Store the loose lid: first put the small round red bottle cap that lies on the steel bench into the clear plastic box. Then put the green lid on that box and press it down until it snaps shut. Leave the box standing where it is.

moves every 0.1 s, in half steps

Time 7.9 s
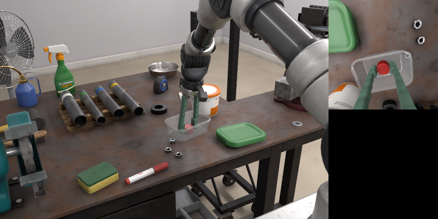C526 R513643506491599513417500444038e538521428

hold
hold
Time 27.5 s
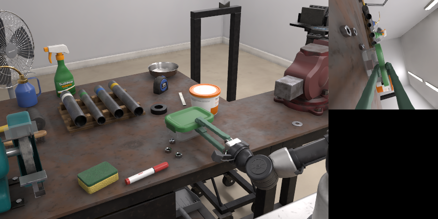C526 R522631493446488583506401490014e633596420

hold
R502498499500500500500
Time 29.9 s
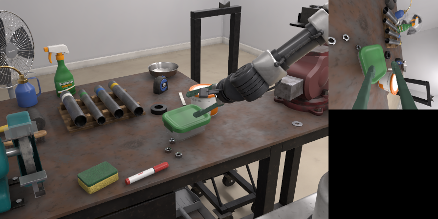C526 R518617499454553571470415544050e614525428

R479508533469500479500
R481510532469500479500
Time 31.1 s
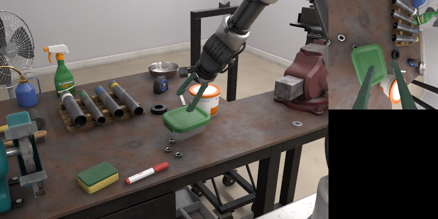C526 R511619509466579552456438566050e571501422

hold
hold
R518506470
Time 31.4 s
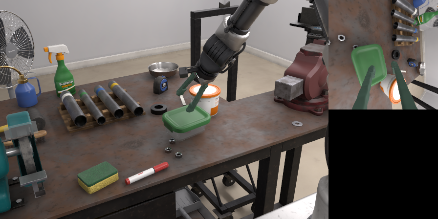C526 R512619509466579552456438566050e571501422

R532510444
R541520434
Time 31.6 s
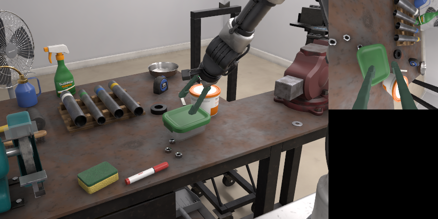C526 R514619504466579552456438565050e578501422

R538532437
R523548457
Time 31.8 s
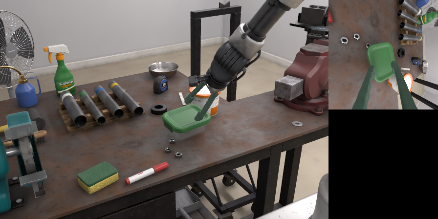C526 R519623498466578552457438565050e586503423

R507552482
R490536513
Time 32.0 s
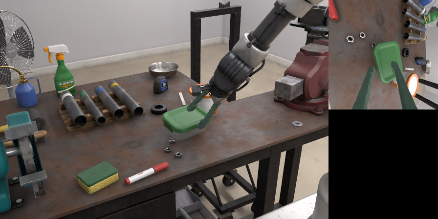C526 R519628496466579552457438566050e590508426

R479508531
R488472516
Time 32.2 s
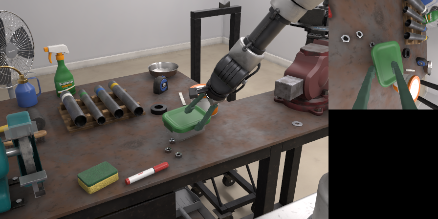C526 R517630500466579551457438566050e586510428

R501446497
R498448510
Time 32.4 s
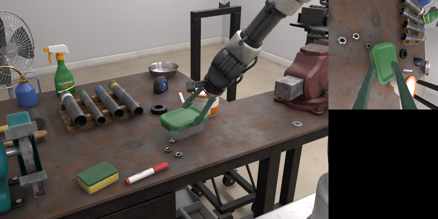C526 R517624500466579552457438566050e584505424

R478462536
R464484553497500499500
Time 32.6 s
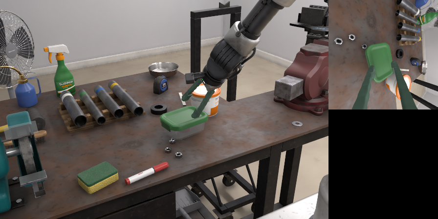C526 R514620504466579551457438566050e578502423

R467496549
R481498526
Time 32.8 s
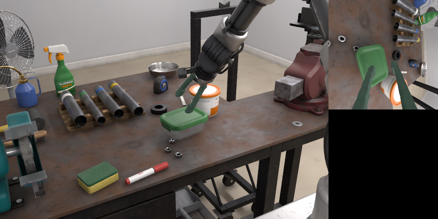C526 R510619510466579550456439566050e567502422

hold
R507502495
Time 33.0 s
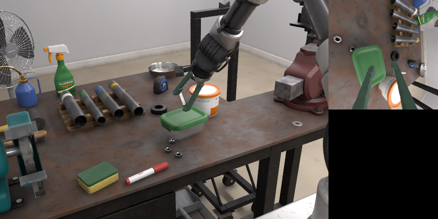C526 R509619512466579550456439566050e565502422

hold
hold
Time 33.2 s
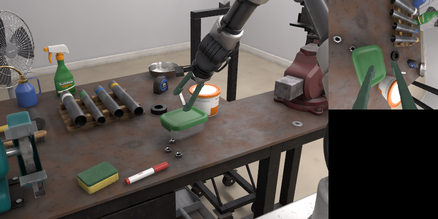C526 R509619512466579551456439566050e565502422

hold
hold
R505512496494502496460
